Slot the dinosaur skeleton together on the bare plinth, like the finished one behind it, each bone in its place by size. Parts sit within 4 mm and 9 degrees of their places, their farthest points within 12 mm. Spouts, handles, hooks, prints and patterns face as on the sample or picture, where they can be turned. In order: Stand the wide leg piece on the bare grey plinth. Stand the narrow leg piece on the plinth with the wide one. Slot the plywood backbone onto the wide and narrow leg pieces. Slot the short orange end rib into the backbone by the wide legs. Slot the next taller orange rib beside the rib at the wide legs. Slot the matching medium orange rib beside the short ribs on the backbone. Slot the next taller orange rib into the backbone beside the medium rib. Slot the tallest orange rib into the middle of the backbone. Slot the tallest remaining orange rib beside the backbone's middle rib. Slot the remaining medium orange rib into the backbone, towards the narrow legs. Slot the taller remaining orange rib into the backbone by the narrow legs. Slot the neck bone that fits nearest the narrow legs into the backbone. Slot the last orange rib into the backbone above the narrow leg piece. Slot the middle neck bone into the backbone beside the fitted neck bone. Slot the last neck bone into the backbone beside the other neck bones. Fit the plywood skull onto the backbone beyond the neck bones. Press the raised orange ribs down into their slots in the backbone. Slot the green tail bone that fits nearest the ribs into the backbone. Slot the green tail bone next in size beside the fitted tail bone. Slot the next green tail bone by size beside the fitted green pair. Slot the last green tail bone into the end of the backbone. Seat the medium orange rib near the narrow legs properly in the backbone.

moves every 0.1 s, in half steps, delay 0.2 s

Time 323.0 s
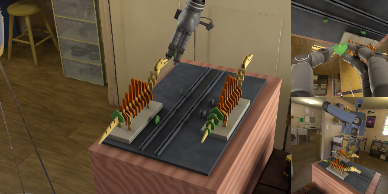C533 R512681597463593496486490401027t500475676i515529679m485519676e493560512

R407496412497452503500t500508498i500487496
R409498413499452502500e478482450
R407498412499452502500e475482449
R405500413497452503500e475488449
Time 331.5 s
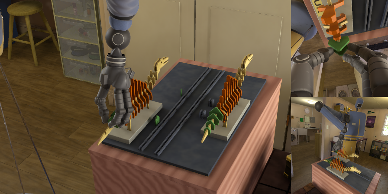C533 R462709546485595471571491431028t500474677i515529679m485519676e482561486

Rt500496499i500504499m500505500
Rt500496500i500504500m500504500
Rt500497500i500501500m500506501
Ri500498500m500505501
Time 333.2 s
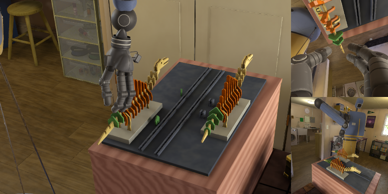C533 R467691549478594474555490417039t500468677i515530678m485530678e478550483

R546476531495556505500e500502500
R546488531495558505500e501510498
R547494533497560505500e502524491
R547498533497560505500e501526487
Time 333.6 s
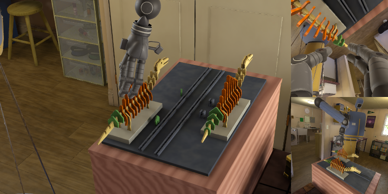C533 R478685556464592483516488402038t500469677i515530678m485530678e477549482

R546500531500558506500
R545510529500558506500
R545522529502558506500
R544540529501554504500
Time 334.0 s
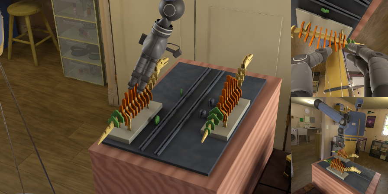C533 R488686563456590500472486405038t500469677i515530678m485530678e477555480

R538560525501550504500e502558485
R529576521503540503500
R519584515502528499500
R511584509502518499500
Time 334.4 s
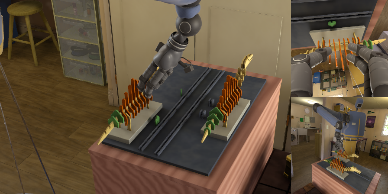C533 R497698569455588517440484422038t500469677i515530678m485530678e478567477

R504570505501508498500
R498552501
R496532501
R496514501
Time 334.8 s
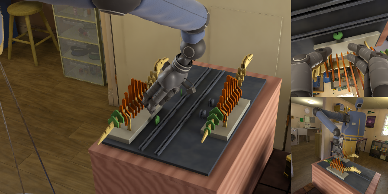C533 R499714571456587521434484427038t500469677i515530678m485530678e480578478

R496504501
Re503496503
hold
hold
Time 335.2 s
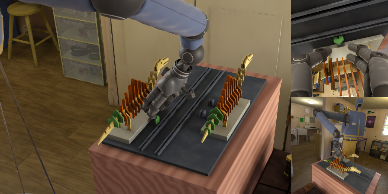C533 R499717570457588521434485427038t500469677i515530678m485530678e480578479

R496496501500502500500
hold
hold
R499500502
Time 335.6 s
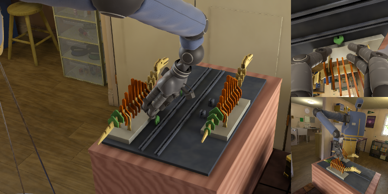C533 R499716570457588521433485427038t500469677i515530678m485530678e480578478

R499506502
R499514502
R498520501
R498522501
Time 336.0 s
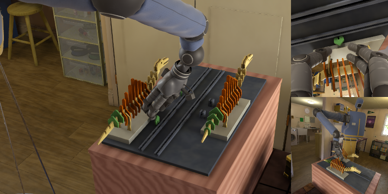C533 R499718571457588521433485427038t500469677i515530678m485530678e480579479

R496520501
R496514501
R498508501e500520500
Re501518498
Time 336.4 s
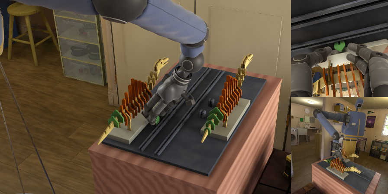C533 R499723570457588521433484427038t500469677i515530678m485530678e481582480

hold
R496498501
Rt500505500i500495500m500496500
Rt500512500i500487500m500488500
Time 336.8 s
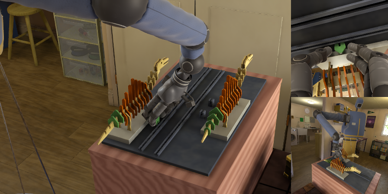C533 R499724570457588521433485427038t500469677i515530678m485530678e481584480

Rm500488500
Rt500504499i500497499m500497499
Rt500505497i500496497m500499498
Rt500508496i500493496m500498498
